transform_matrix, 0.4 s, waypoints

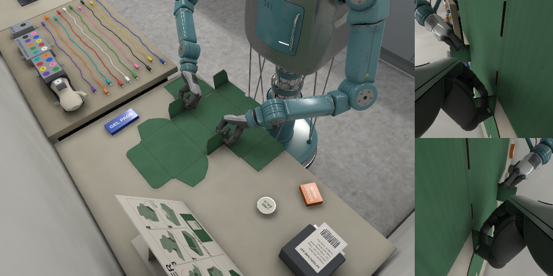R 518 -104 818, 77 1 -64, 0 100 1, 0, tips 16 37 105, 19 51 107, 6 45 62. L 519 114 817, 77 -1 -64, 0 100 -1, 0, tips 14 -37 105, 19 -51 108, 6 -45 63. Base. Camera 907 596 1700, -34 -48 -81, -75 65 -8
right matrix: -0.639 -0.001 0.769 0.518 0.006 1.000 0.006 -0.104 -0.769 0.009 -0.639 0.818; gripper: 0.000; thumb: 0.016 0.037 0.105; index: 0.019 0.051 0.107; middle: 0.006 0.045 0.062
left matrix: -0.640 0.003 0.769 0.519 -0.004 1.000 -0.008 0.114 -0.769 -0.009 -0.640 0.817; gripper: 0.000; thumb: 0.014 -0.037 0.105; index: 0.019 -0.051 0.108; middle: 0.006 -0.045 0.063
base: 0.000 0.000 0.000

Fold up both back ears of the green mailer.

right matrix: -0.869 0.005 0.495 0.526 0.004 1.000 -0.002 -0.108 -0.495 0.000 -0.869 0.827; thumb: 0.020 0.052 0.096; index: 0.022 0.038 0.097; middle: 0.006 0.045 0.063
left matrix: -0.869 0.003 0.494 0.527 0.004 1.000 -0.001 0.116 -0.494 0.001 -0.869 0.827; thumb: 0.020 -0.052 0.097; index: 0.023 -0.036 0.096
